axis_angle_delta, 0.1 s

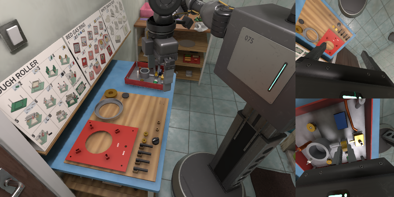R 218 -619 78, 0 0 -100, -82 57 0, 17. L 454 -47 487, 0 0 -100, 0 100 0, 110. Base. Camera 621 331 779, -24 -69 -69, -94 33 0

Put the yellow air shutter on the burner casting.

right position: -0.1 -0.2 -0.1; rotation: 0.90 0.39 0.19 0.3; gripper: 0.0
left position: 0.0 0.0 0.0
base: 0.0 0.0 0.0
